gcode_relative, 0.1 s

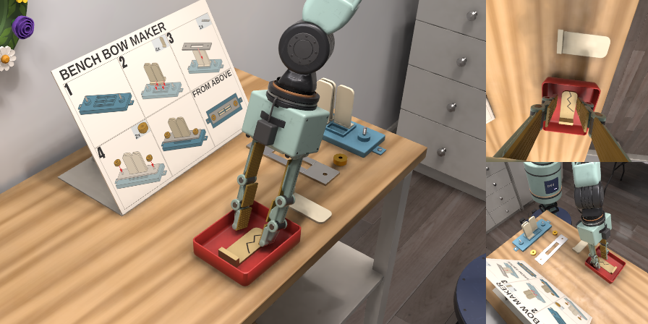R 894 -133 37, 34 10 -94, -28 96 0, 52. Base. Camera 1419 653 881, -43 -68 -60, -85 53 1

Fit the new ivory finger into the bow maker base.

G91 G1 X0.3 Y-0.3 Z9.8 A0.1 B0.0 C-3.4 S51.9
